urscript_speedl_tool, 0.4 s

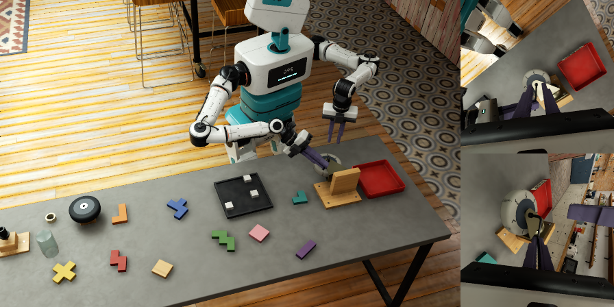R 384 1354 1310, 79 51 -34, 47 -86 -20, 5. L 425 1284 1388, 0 100 0, 98 0 -21, 24. Base. Camera 2342, 0 70 71, 100 0 0

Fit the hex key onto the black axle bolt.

speedl(in_tool([0.004, 0.020, 0.033, 0.02, 0.48, -0.30]), a=5) # right
rq_move(254) # right
speedl(in_tool([0.000, 0.000, 0.000, 0.00, 0.00, 0.00]), a=5) # left
rq_move(206) # left
set_base([0.000, 0.000, 0.000])
